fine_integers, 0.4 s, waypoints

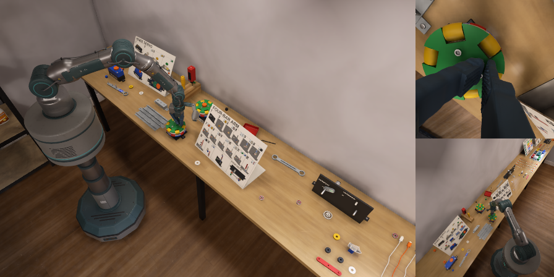R 75 -631 907, 2 2 -100, -35 -94 -3, 4. Base. Camera -1183 -637 2235, 64 -8 -77, -15 -99 -1
7527,-63137,90667,-30688,5504,-187,398,0,0,0

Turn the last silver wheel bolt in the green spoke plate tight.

5123,-62081,90600,-30528,5534,-186,699,11,-28,10
